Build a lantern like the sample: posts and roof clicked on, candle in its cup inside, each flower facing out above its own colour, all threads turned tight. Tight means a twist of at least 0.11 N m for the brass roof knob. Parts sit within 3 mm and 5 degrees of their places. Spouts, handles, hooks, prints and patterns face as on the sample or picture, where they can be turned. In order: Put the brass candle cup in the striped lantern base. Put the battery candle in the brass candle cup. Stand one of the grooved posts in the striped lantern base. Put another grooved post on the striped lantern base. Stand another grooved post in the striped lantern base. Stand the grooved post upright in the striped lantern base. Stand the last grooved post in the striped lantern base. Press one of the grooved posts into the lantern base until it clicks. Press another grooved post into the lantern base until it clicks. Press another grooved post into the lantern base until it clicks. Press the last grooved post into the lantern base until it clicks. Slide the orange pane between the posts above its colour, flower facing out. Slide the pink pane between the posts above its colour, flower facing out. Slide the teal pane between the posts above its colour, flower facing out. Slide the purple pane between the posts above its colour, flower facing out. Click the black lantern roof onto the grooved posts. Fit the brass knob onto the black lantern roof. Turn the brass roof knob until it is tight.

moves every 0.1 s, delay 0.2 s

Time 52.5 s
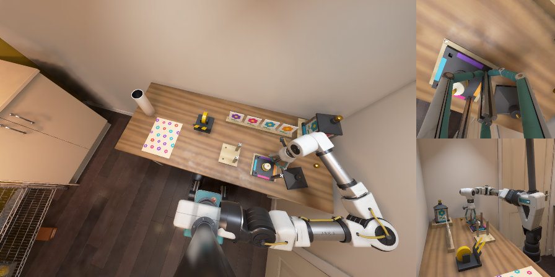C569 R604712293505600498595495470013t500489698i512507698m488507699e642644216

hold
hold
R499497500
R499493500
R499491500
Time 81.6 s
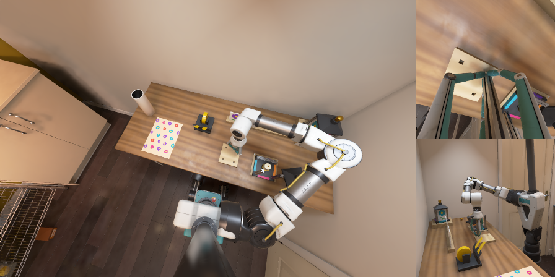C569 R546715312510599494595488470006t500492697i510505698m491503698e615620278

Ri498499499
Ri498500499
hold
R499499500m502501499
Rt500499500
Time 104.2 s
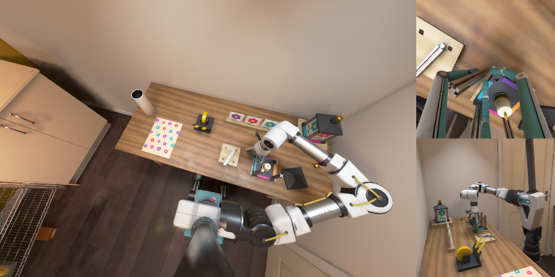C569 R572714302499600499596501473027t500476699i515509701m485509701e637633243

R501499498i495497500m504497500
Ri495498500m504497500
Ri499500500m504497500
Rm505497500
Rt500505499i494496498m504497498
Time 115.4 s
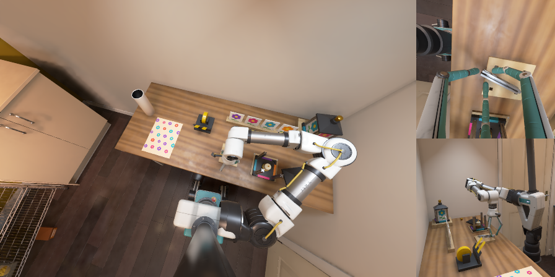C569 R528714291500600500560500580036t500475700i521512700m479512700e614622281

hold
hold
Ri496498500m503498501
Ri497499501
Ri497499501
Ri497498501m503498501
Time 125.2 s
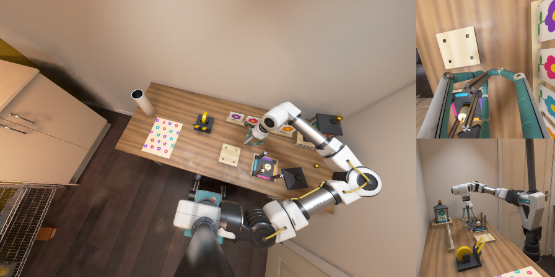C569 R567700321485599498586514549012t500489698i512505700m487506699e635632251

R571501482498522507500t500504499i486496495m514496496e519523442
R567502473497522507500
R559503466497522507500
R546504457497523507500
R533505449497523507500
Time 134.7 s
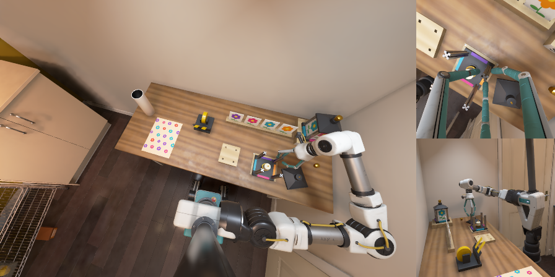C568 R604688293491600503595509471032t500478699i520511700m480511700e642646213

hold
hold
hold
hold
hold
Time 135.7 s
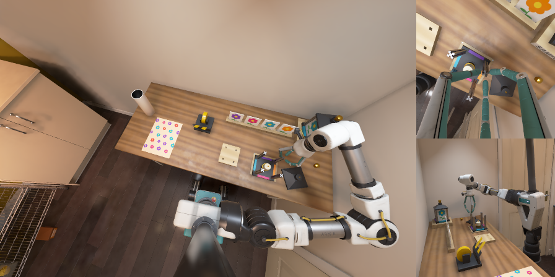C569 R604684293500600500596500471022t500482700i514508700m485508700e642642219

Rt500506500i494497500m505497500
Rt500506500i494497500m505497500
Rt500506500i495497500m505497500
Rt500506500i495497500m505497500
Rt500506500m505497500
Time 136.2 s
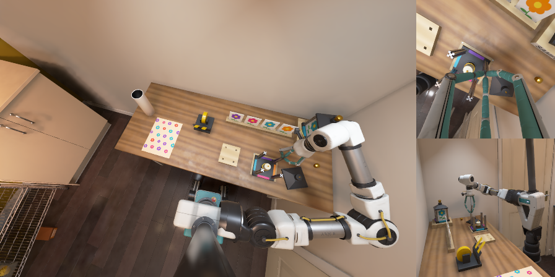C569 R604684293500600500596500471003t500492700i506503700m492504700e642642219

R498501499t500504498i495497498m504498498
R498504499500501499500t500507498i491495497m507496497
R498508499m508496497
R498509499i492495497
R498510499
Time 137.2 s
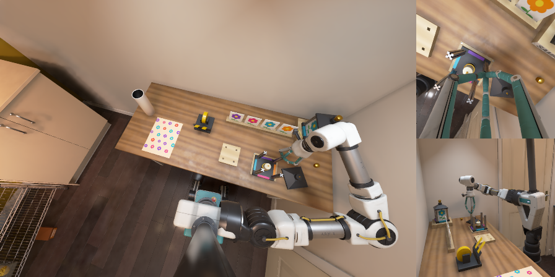C568 R605686294501600501595500470000t500496699i504503699m495503699e643643219

R500501499
R500491499
R499484497i487492495e499495498
R497478492
R492480479
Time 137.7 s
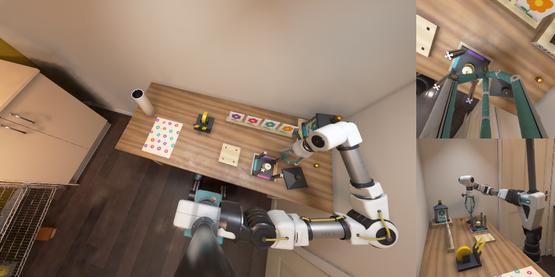C569 R605684292500600500595500470000t500496700i504503700m495503700e642643218

R488486468
R486492459
R486495457
R489498465
R492500478t500505498i493495496m507496497
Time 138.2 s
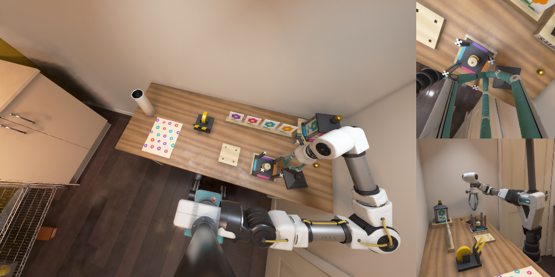C569 R601679281501600500595500470000t500496700i504503700m495503700e642644212

R495501487
R496501491i493495497m506496497
R496501492
R496501493
R496501493t500505498i493496497
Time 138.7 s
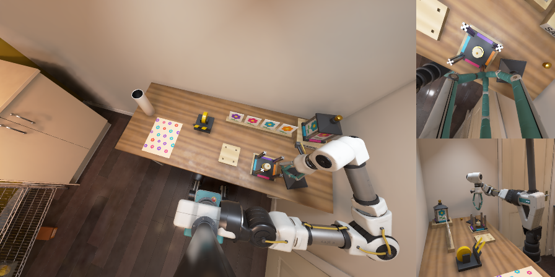C568 R599680274500600500595500470000t500495700i504503700m495503700e642646208

R497500492
R497500492
R497500492
R496500492
R496503492e499506489
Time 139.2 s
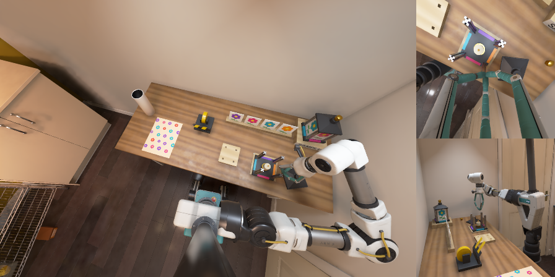C568 R598681272500600500595500470000t500495699i504503700m495503700e641648206

R496508492e498507486
R497512494
R498513497
R499512499
R499511499
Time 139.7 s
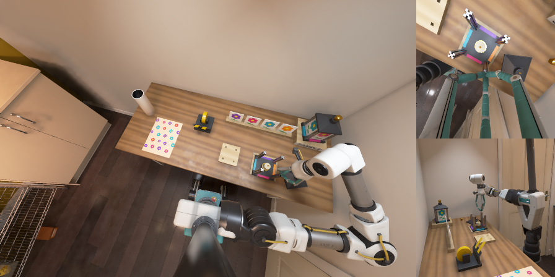C568 R597685270500600500595500470000t500495699i504503700m495503700e641650203

R499510499
R499512499t500507498i491495497m509495497
R499513500t500509497i488493496m512493496
Rt500509497e498502488
Rt500509497m512493496e497500487
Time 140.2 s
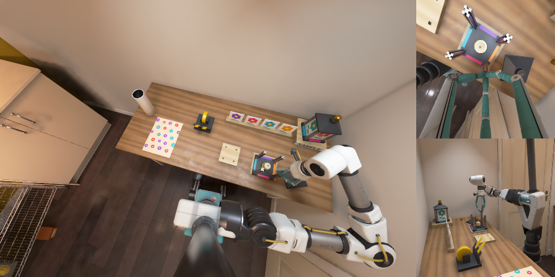C568 R598687270500600500595500470000t500495699i504504699m494503699e642650203

Ri488492496e498501488
Rt500510497i487491496e497497486
hold
hold
hold
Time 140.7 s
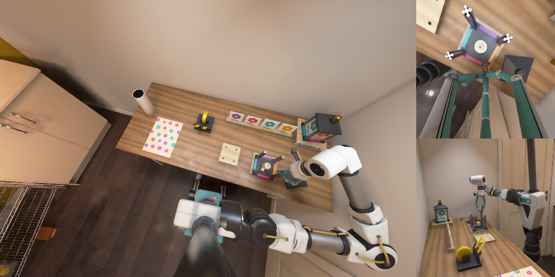C568 R598687270501600501595500470000t500496699i504504699m495503699e642649202

hold
hold
R500501500
R499491500
R497483500m512493496
R491478501
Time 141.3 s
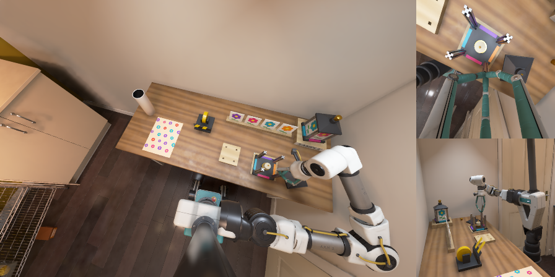C568 R598687270501600500595500470000t500496699i504503699m495503699e642649202

R479480503
R467486508
R457492511e502496547
R453497513e500497553
R454501513
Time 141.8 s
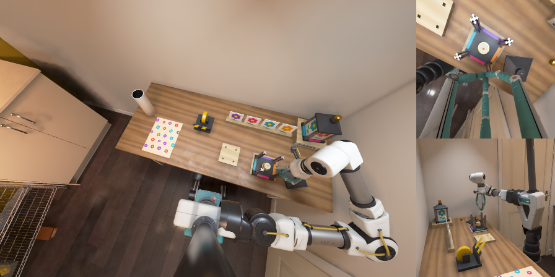C568 R591680272500600500595500470000t500495699i504503700m495503700e642646215

R457505511t500506498i493495496m507496497
R468509507
R480512504t500505498i493496497
R490514501m507496497
R496514500
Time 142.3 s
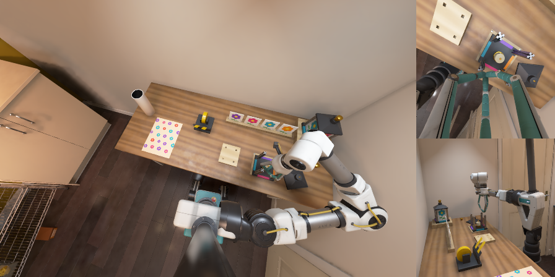C569 R575681276501600500595499470000t500495700i504503700m495503700e641645233

R498513499
R499511499
R498510499m506496497
R499512500t500509497i489493496m511494496
R499512500t500510496i488492495m512493495
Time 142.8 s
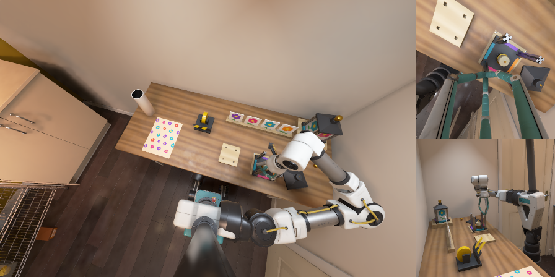C568 R574686276500600500595500470000t500495699i504503700m494503699e642646232

Rt500510497
Rm513493496
hold
hold
R499501499
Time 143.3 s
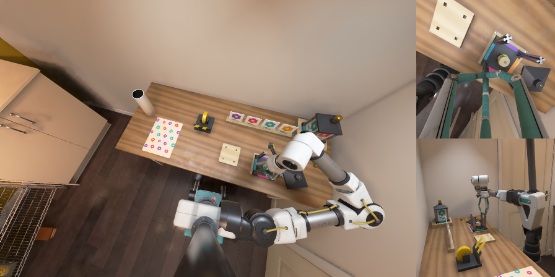C568 R574686277500600500595500470000t500496699i504504699m495503699e643647232

R499491499
R500483501
R500478505
R503480516i487492495
R507486530
R510492540e498498513
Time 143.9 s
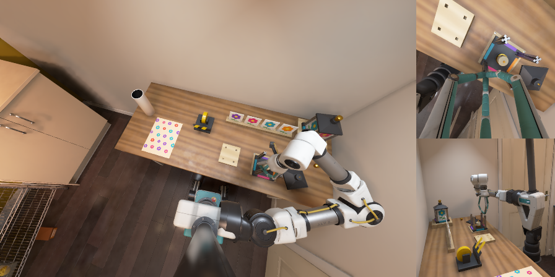C568 R574681277500600500595500470000t500496699i504503700m495503700e641645235

R512497544e497493511
R512501543e497494510
R511505540t500506498i492494497m508495497e498499509
R508509530t500505498i493495497m507496497
R504512518m506496497
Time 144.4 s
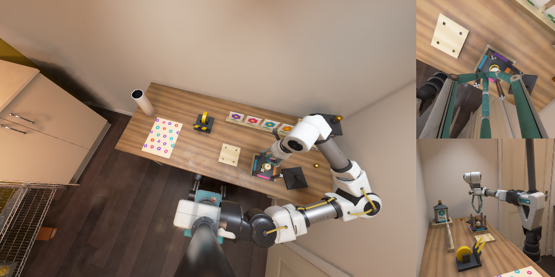C569 R579679293500600499595500470000t500496699i504503700m495503700e639643242

R501514507t500505498
R499514502
R499512500
R499511499i493496497
R498510499
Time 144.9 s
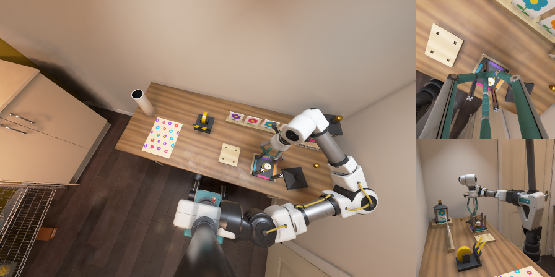C569 R581685300500600500595500470000t500495700i504503700m494503700e639645243

R498512499t500507498i491495497m509496497
R499512499t500510496i488492495m512493495
hold
Rt500510497m513493496
hold
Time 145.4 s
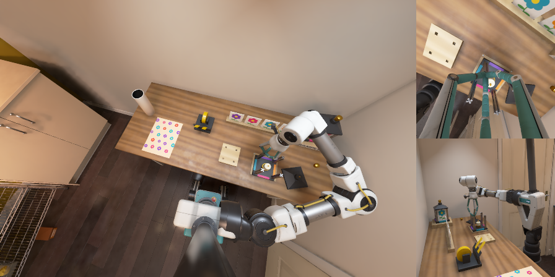C568 R581686301501600501595500470000t500496699i504504699m494503699e640646243

hold
R499503499t500507498i490493497m510494497
R499495499t500498500i500498499m501499499
R499483499t500487500i510505500m491505500
R501472501500501500500t500484500i514507500m487508500e498486502
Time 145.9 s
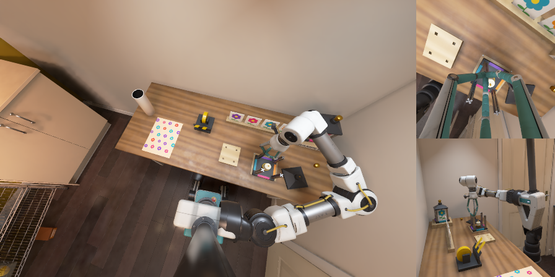C568 R581686300500600500595500470000t500495699i504503699m495503699e640645243

R513472512500511500500e499482498
R528481526500523500500m494504501
R540492537500535500500
R547498543500543500500
R547500543501548499500e498496505
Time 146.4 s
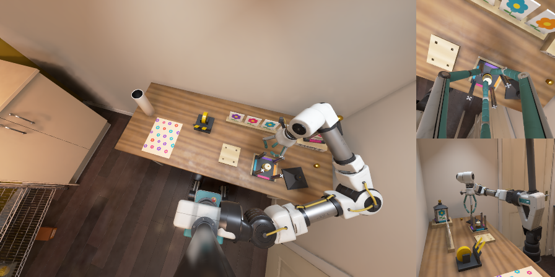C569 R588678306500600499587500451029t500479699i518510699m482510700e639640243

R547501543501551499500e497491506
R546501542501552499500
R546502542501553499500
R547503543501552499500
R547504544500550499500
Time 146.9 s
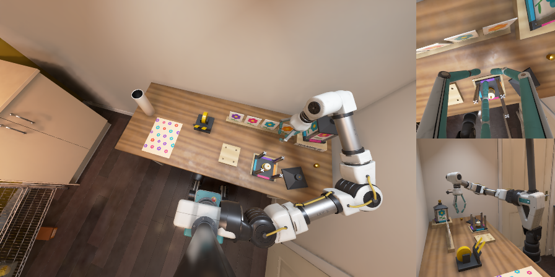C569 R608679325499600499534500406029t500479699i518510699m482510700e637638248

R547506543500545499500
R543512539501538499500
R530529528501525499500
R515545514
R505554504e505519495
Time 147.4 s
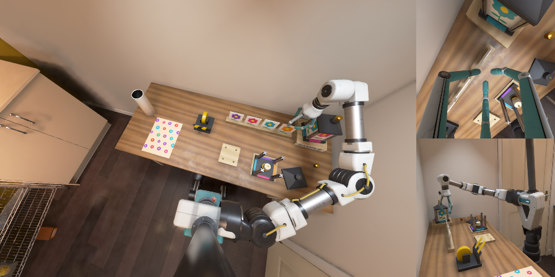C569 R627684341499600499474499403029t500479699i518510699m482510700e633638257

R500551500
R499541499
R498531499
R498519499
hold
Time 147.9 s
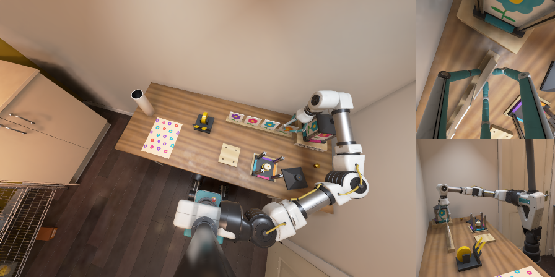C569 R628703342500600499470499404029t500479699i518510699m482510700e635644254

R498502499
hold
hold
Rt500504500i496498500m505497500
hold
Rt500504500
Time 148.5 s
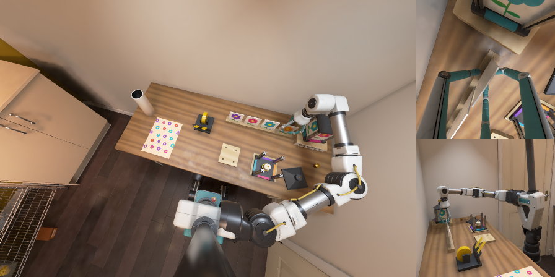C569 R628706342500600500470500404027t500480699i517510699m483510700e635645254

Rt500504500i496498500m505497499
Rt500504501m505497500
Rt500504500i496498500
Rt500505500i496498500m504498500
Rt500506500i497498500m505497500
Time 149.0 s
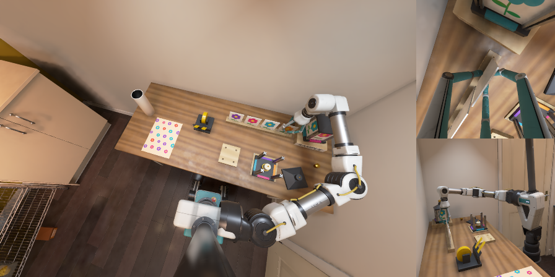C569 R628706342500600500470500404012t500487700i511507699m491505700e635646254

Ri497498500
Rt500505500i497498500m504497500
Rt500500499i496497500m504497499
Rt500502499i500499500m502498499
Rt500507498i495496498m507495497
Rt500511497i491494496m511492495
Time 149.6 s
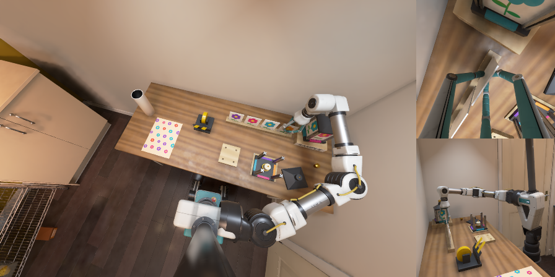C569 R628706342500600500470500404003t500491700i507504700m495504700e635645254

R499497499i491494496
R499493499t500510496
R499487499m509492495
R498482499i492494496
R498483499
R498488499
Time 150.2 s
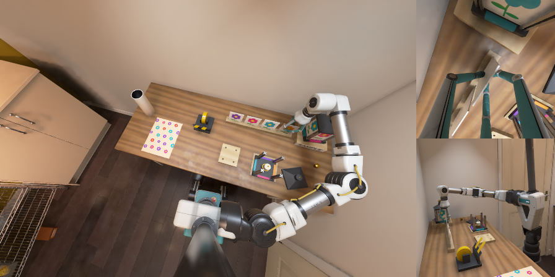C569 R628703342500600500470500404000t500493699i506504699m496504700e635645254

hold
hold
Rt500509497i492493496m509491496
hold
R499497499
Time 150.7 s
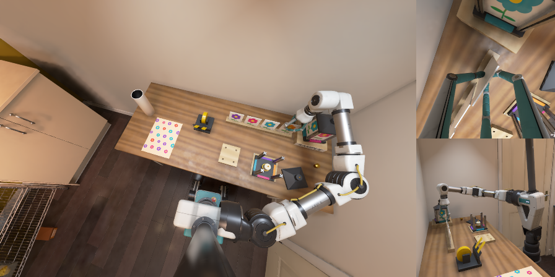C569 R628700342500600500470500404000t500493699i506504699m496504699e635644255

R499493499e499499501
R499485499e497495502
R499476499501500499500m508490495e496489501
R498469498e495483501
R498467498e494481502
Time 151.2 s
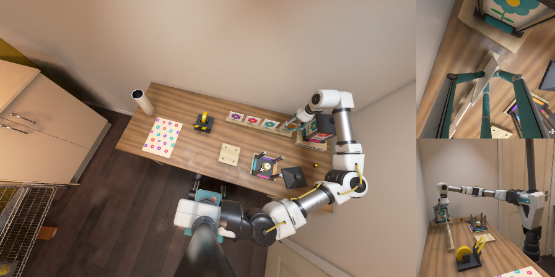C569 R629699345500600500470500404000t500493700i506504699m496504700e634645257

R498466499i491494496m510493495e494478503
R499472500e494480503
R499472499e495478502
R499477499e495481501
R498475499e495479501
